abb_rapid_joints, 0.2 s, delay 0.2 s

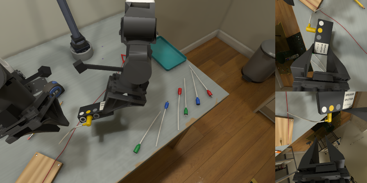R joints 10 -8 102 48 86 32, 404 -204 999, 61 17 -78, 23 90 38, 26. L joints 38 29 70 56 73 98, 395 -82 955, 13 -48 -87, -81 46 -37, 45. Camera 641 -152 1390, -44 33 -83, 59 81 1
T_ROB_R: MoveAbsJ [10.1,-8.0,101.5,47.5,86.4,32.1], vmax, fine, tool0;
T_ROB_R: g_MoveTo 25.6;
T_ROB_L: MoveAbsJ [38.3,29.3,69.8,56.2,72.7,98.4], vmax, fine, tool0;
T_ROB_L: g_MoveTo 45.4;

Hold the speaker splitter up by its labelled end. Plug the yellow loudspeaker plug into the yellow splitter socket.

T_ROB_R: MoveAbsJ [8.5,-6.4,98.4,49.5,85.1,30.8], vmax, fine, tool0;
T_ROB_L: MoveAbsJ [29.3,22.0,76.3,60.3,72.9,83.1], vmax, fine, tool0;
T_ROB_L: g_MoveTo 35.4;
